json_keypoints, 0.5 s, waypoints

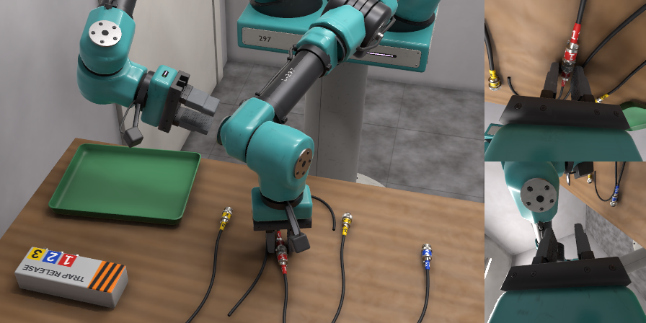R 771 -88 194, -6 95 -32, 3 -32 -95, 32. L 853 64 19, -1 0 -100, 35 -94 0, 24. Camera 1674 272 897, -73 -24 -64, -30 95 -2
{"right": {"points": [778.5, -201.7, 232.0, 770.4, -79.9, 218.5, 771.7, -96.2, 169.6]}, "left": {"points": [853.7, 63.9, 139.3, 860.6, 43.1, 19.2, 845.3, 84.4, 19.3]}}

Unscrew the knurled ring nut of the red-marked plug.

{"left": {"points": [853.6, 63.7, 135.9, 856.4, 54.0, 15.9, 849.5, 72.8, 15.9]}}
